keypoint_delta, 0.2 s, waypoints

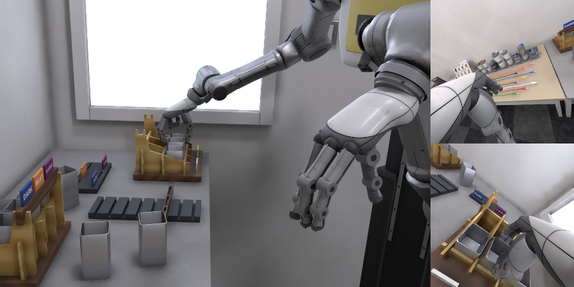R -115 459 1415, 1 100 1, -100 1 -1, 52, tips 13 15 134, 26 83 135, 7 83 135, -11 47 60. L 164 237 506, 0 100 0, 85 0 53, 104, tips 9 10 133, 25 -112 135, 6 -113 135, -11 -113 131. Base. Camera 560, 1 31 95, 100 -4 0

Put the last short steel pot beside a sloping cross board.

R500502500485501500515501500t500523496i499489498m500488497r500500500 B500500500
